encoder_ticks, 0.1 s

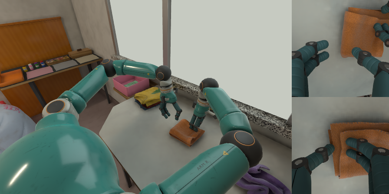R joints 122 43 -75 67 -81 93 46, 611 -66 36, -10 6 -99, -99 -10 9, 20, tips 0 -19 145, 12 17 147, -12 18 147. L joints 129 57 -81 97 -74 77 -16, 543 41 81, 2 -23 -97, 11 -97 23, 41, tips 0 29 145, 12 -29 146, -12 -29 147. Torso joints 275. Base. Camera 106 -339 598, 49 67 -56, 77 -64 -8
3435,2536,1199,2813,1124,3109,2574,20,0,-19,145,12,17,147,-12,18,147,3517,2698,1131,3146,1202,2922,1866,41,0,29,145,12,-29,146,-12,-29,147,275,0,0,2048

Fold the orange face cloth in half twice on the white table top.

3432,2531,1201,2800,1130,3113,2566,21,0,-20,145,12,19,147,-12,19,147,3517,2698,1131,3146,1202,2922,1865,41,0,29,145,12,-29,146,-12,-29,147,275,0,0,2048
